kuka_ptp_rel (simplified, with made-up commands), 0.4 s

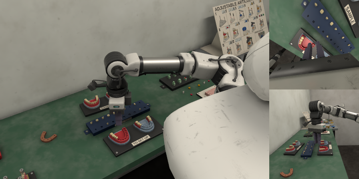R joints 38 102 -76 116 -73 96 12, 626 159 63, -1 0 -100, 93 -37 -1, 16. Torso joints 458. Base. Camera -19 338 689, 75 -28 -60, -36 -93 -1

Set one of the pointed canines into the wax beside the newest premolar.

PTP_REL {A1 -0.10, A2 -2.11, A3 -0.25, A4 -4.79, A5 -2.61, A6 1.97, A7 -20.63}
